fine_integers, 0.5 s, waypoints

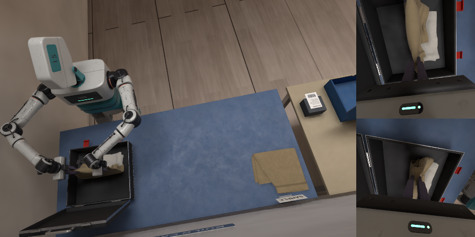R 538 -146 198, -1 14 -99, -100 -1 1, 12. L 548 43 199, -1 -14 -99, -100 0 1, 10. Base. Camera 841 631 1556, -38 -6 -92, 12 99 -12
53793,-14588,19786,-21635,21448,1590,1188,54775,4327,19865,21452,-21440,1402,976,0,0,0

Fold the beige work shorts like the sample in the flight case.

54655,-14581,19073,-21595,21412,1564,754,55656,4365,19113,21498,-21475,1423,506,-33,-2,0
